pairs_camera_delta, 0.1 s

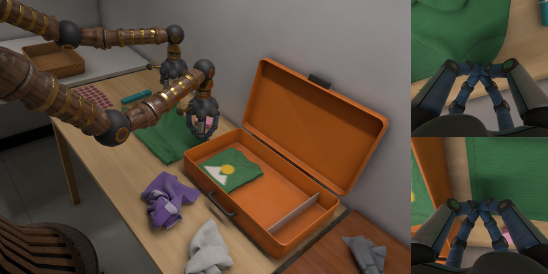R -16 -9 1313, -4 83 56, 11 -56 82, 7, tips 0 -13 179, 13 1 179, 0 13 179, -13 0 179. L -151 -200 1488, -8 79 61, -87 -36 35, 5, tips 0 13 174, 10 2 173, 1 -11 173, -11 1 173. Base. Camera 850, 8 -79 -61

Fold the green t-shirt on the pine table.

R: position x=+2 y=-1 z=+4 rotation rx=+0.3 ry=-0.2 rz=+0.3 grip=+45 thumb thumb_x=+0 thumb_y=-22 thumb_z=+0 index index_x=+24 index_y=+1 index_z=+0 middle middle_x=+0 middle_y=+27 middle_z=+2 ring ring_x=-23 ring_y=+1 ring_z=+1 | L: position x=+0 y=+0 z=+0 grip=-5 thumb thumb_x=+0 thumb_y=-13 thumb_z=-9 index index_x=-19 index_y=-2 index_z=-13 middle middle_x=-1 middle_y=+20 middle_z=-13 ring ring_x=+20 ring_y=-1 ring_z=-14 | base forward=+0 left=+0 turn_left=+0.0
